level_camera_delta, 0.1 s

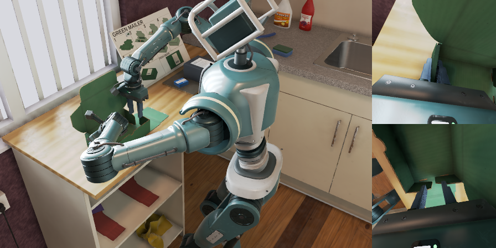R -211 863 1274, 0 100 -1, -82 0 58, 37. L -353 893 1121, -55 72 42, 58 -3 81, 14. Base. Camera 1832, -1 59 81, 100 1 0

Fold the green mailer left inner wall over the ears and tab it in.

R500516503500500498502 L496510498497499500495 B500500500
